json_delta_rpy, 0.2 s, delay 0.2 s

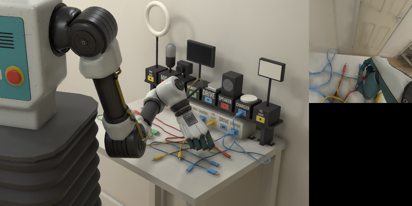R 357 -420 34, 21 -29 -93, -81 -58 0, 0, tips 18 35 106, 21 53 109, 7 44 67, -9 40 59, -21 40 54. Base. Camera -1021 -607 809, 88 23 -41, 26 -97 1

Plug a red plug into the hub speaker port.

{"arm": {"position": {"x": -0.2, "y": 0.1, "z": 6.9}, "rotation": {"roll": -1.2, "pitch": -1.2, "yaw": 4.7}, "ring": {"ring_x": -0.5, "ring_y": 0.8, "ring_z": -1.0}, "little": {"little_x": -0.1, "little_y": 0.4, "little_z": -1.0}}}
